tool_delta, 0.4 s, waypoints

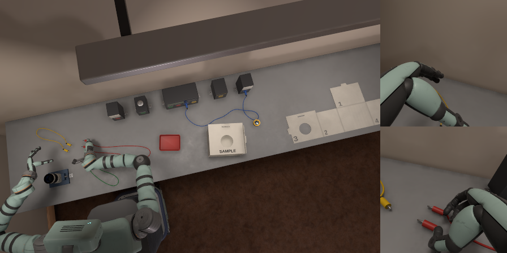R -632 1479 162, -52 85 7, 13 0 99, 15, tips 14 20 91, 14 59 92, 5 36 62. L -770 1295 100, 52 62 59, 75 0 -66, 81, tips 13 10 103, 18 -89 104, 3 -89 105. Base. Camera 1510, 0 98 19, 100 0 0

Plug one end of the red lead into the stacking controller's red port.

R501501518500501500501t500499501i500500500m501501500 L500500500 B500500500
